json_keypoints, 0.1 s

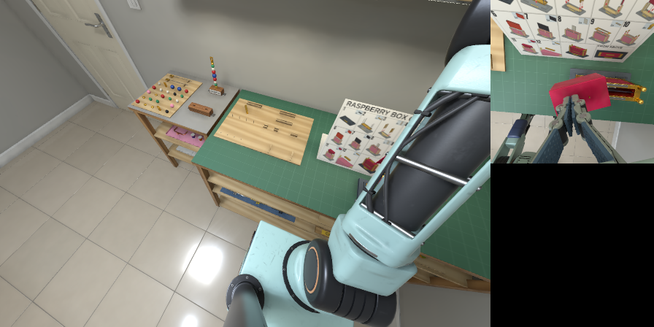R 475 -213 266, 0 1 -100, 35 -94 -1, 1. Base. Camera -17 162 720, 47 21 -85, 40 -91 0
{"arm": {"points": [475.2, -214.3, 385.6, 471.6, -202.7, 265.8, 479.0, -222.4, 265.5]}, "base": [0.0, 0.0, 0.000]}

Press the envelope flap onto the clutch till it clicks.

{"arm": {"points": [471.2, -272.6, 387.7, 471.0, -262.0, 267.7, 473.1, -281.9, 267.6]}, "base": [0.0, 0.1, 0.000]}
